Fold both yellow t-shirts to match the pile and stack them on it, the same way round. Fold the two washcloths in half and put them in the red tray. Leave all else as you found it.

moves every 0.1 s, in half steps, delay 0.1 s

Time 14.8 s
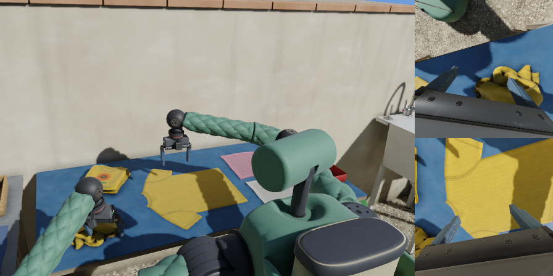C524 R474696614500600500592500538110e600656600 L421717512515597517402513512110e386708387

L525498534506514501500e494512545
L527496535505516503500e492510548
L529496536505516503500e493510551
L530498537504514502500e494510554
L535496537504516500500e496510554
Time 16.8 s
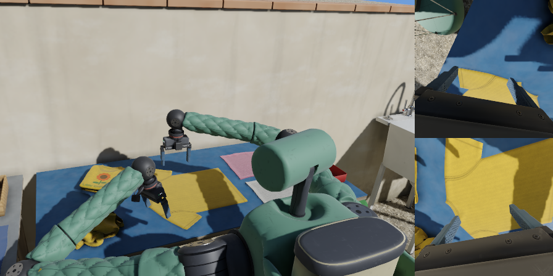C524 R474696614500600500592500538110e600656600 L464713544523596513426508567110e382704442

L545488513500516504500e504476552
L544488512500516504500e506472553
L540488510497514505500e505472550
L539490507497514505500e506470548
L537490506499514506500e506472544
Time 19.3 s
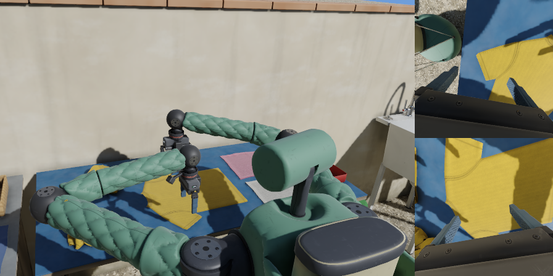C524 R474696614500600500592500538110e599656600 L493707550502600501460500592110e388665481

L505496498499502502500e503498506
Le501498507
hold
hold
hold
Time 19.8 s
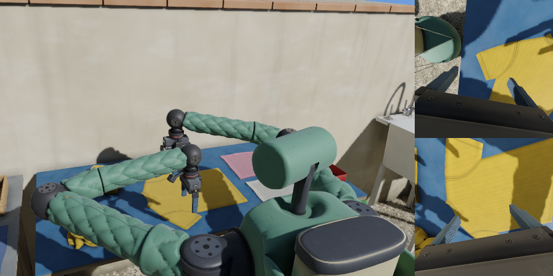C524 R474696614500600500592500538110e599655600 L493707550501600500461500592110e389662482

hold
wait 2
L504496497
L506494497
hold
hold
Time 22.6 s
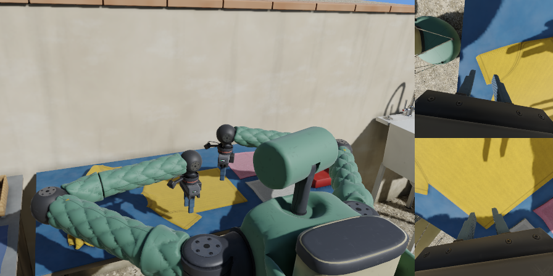C524 R531708605500600500511500599036e657665598 L493713549500600500461500592038e389666481

R567524481500464500500 L499512497
R573530478500464500500 L499518497
R573534478500464500500 L502522496
R568542479498464499500e559518475 L500528496
R549552485498468499500e537520481 L499538497
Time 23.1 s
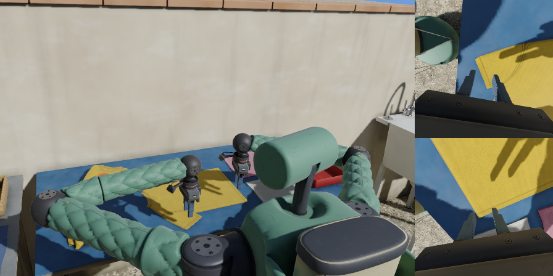C524 R549716600500600500478500598036e675669592 L493718549500600500461500592038e388669480

R526556489500474500500e522522489 L499546497
R510548494500486500500e502524496 L498542499
R504536497 L499536497
R499518497 L498518499
R499510497 L499510497
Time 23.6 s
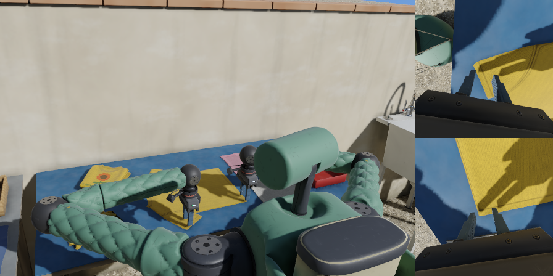C524 R556729599500600499461501592036e682673588 L493729549500600500461500592038e388674479

R499504497 L501506498
R501506498 L501508498
R501506498 L501506498
R499504497 L499504497
R499500497 L499502497
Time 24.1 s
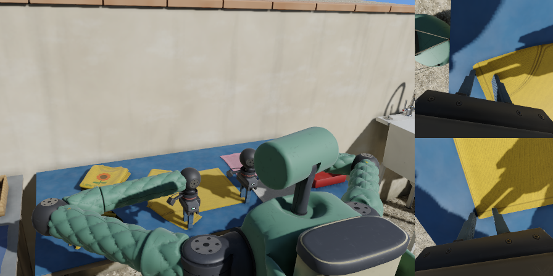C524 R557732598500600499461500592036e682675588 L493732549500600500461500592038e388676479

hold
hold
R499500502500500500464 L499500502500500500490
R497500505 L497500505500500500490
R496500507 L496500507500500500490
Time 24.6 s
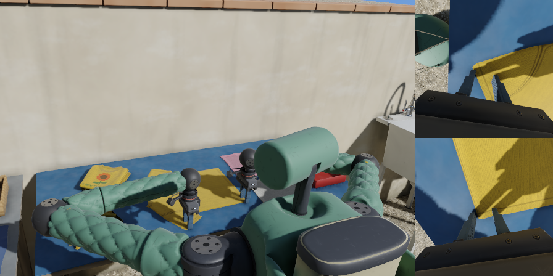C524 R556732599500600500461500592035e682675588 L493732549500600500461500592033e388676479

R495500509 L496500507500500500490
R496500507 L496500507502500501490
R496502507 L496502507502500501491
L497502505500500500491
L499502502500500500495
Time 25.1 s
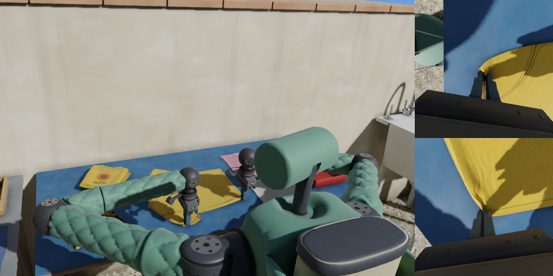C524 R555732601500600500461500592003e681675588 L492732551500600500461500592008e389676480

R498502499
hold
hold
R498498499 L499494497
R498494499 L500482500
R498488499 L498466504e504480509
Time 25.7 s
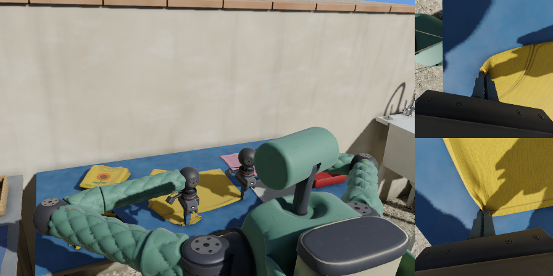C524 R555732601500600500461500592003e681675589 L492732551499600500461500592004e389676480

R500482500 L495450509
R499478502 L493442512
R498478504 L492444519498500499500
R494480506496500498500 L490448527496500498500
R495482509493500496500 L485452533492500498500
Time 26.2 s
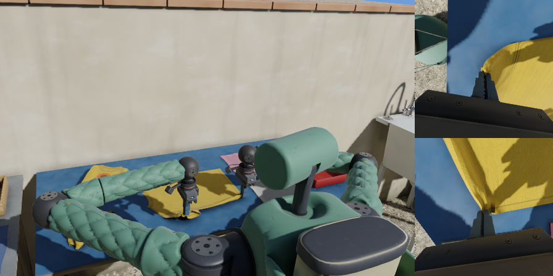C524 R555729602500600500461500592002e681674589 L490721555500600500461500592004e389670481

R495484509493500496500 L483460536492500498500
R495484509493500496500 L483462541493500496500
R494484511491500495500 L482466542491500495500
R493486512489500494500e473492513 L482472542489500494500e517490527
R493488512487500495500 L481478544487500495500
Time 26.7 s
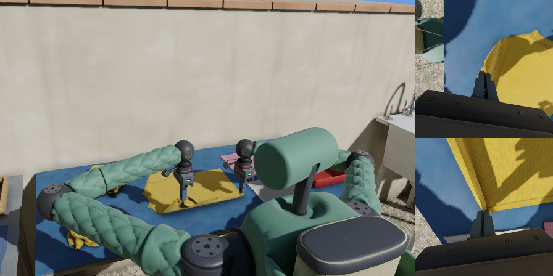C524 R554725605503600493461508592002e677673591 L486711565503600492461508592004e391666486

R494490511485500494500 L480480546487500495500
R496492512486500492500 L479484548488500493500
R493492512486500492500 L479488548488500493500
R493494512485500494500 L479494548485500494500
R493496512485500494500 L479498548485500494500
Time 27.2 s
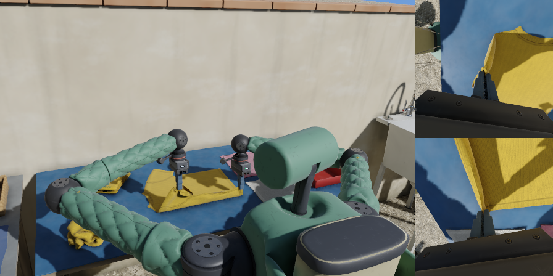C524 R552723609509598480462522590002e671671593 L481707578508598480462521590004e395664493

R496498512486500492500e475510509 L479504548487500495500e528504540
R494498511486500492500e464506512 L480506546487500495500e526490541
R494498511486500492500e475504509 L480508546485500494500e531480544
R493498512485500494500e462510512 L480510546486500492500e533488545
R493498512485498494500e459506512 L481516544486500492500e535492546
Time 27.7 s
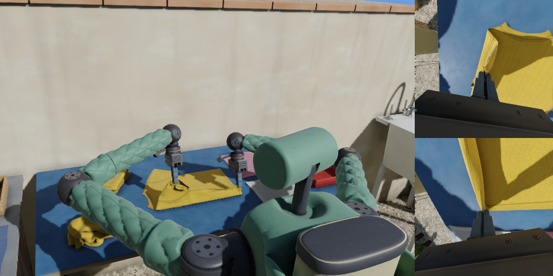C524 R551723612514593467463536586002e665672595 L476708591513593467463536586004e401662502

R493502510484498492500e458498511 L482524542485500494500e541490547
R495506509484500492500e459494512 L483530536485500494500e538504548
R494506508485500494500e460492511 L485534533485500494500e543506548
R496508507487500495500e466494509 L488540527488500493500e540504544
R497508505489500494500e466496509 L490542524491500495500e536514539
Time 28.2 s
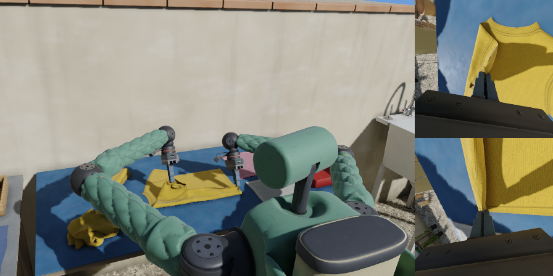C524 R549725616520587454465550579002e658670598 L471715602519587454466550580003e409660511

R499510502493500496500e468496508 L491546518493500496500e533530536
R497510501495500497500e468496508 L492546511494500499500e530536534
R497508501496500498500e474500506 L495536504496500500500
R498506499496500498500 L499522502498500499500
L498508499
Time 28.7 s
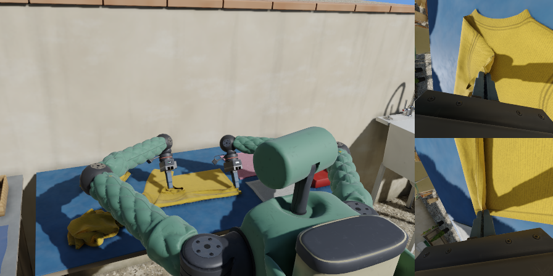C524 R549728617522582448467557575002e654667599 L469727607521582448467557576003e414663517

hold
L499498497
hold
hold
L499498497498500499500
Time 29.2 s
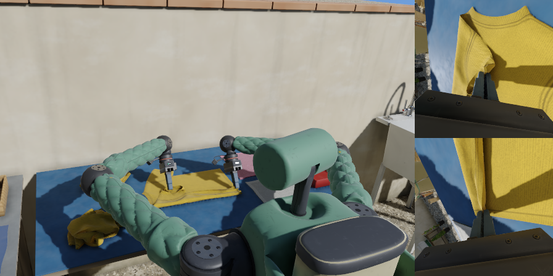C524 R549729617522582447467557575002e653667599 L469729607522582448468557576003e415665517

R499496497
R498494495
hold
hold
hold
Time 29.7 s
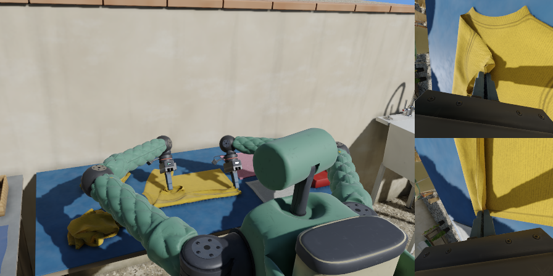C524 R549728617523582447467557575002e653667599 L469729607522582447468557575003e415665517

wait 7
R500494500500500500532 L498494499500500500533
R500492500
R498490499 L500492500
R497490501 L500492500
R494488506e474494506 L496488507502500501500
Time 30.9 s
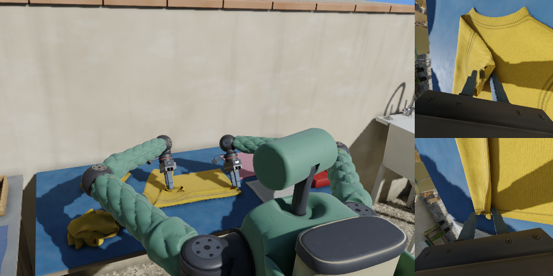C524 R548727617523582447467558575034e653667599 L469728607522582447468558575037e415665517

R492482516502500501500e471482507 L492482516
R483472532504500500500e460466508 L485472533504500502500e523504521
R477464547508500502500e455470508 L478462545508500502500e538490536
R475462555515500506500e458478507 L474462554515500506500e538482536
R472458560522500510500e466480504 L472456562522500510500e537470533
